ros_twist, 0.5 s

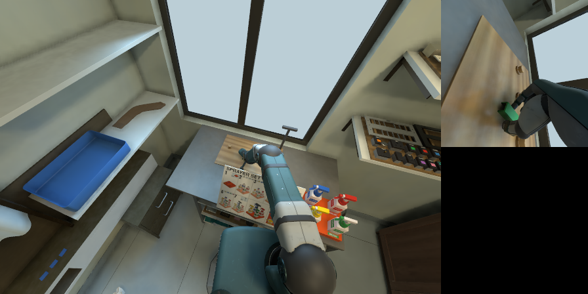R 720 131 25, 29 -32 -90, 75 66 0, 15, tips 15 26 124, 15 68 125, 6 43 73. Base. Camera 14 187 1028, 60 11 -79, 19 -98 0

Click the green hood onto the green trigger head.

twist: {linear: {x: -0.003, y: 0.004, z: 0.000}, angular: {x: -0.21, y: -0.20, z: 0.26}}
gripper: {position: 0.015}
thumb: {thumb_x: 0.000, thumb_y: 0.000, thumb_z: 0.000}
index: {index_x: 0.000, index_y: 0.000, index_z: 0.000}
middle: {middle_x: 0.000, middle_y: 0.000, middle_z: 0.000}
cmd_vel: {linear: {x: 0.000, y: 0.000}, angular: {z: 0.000}}
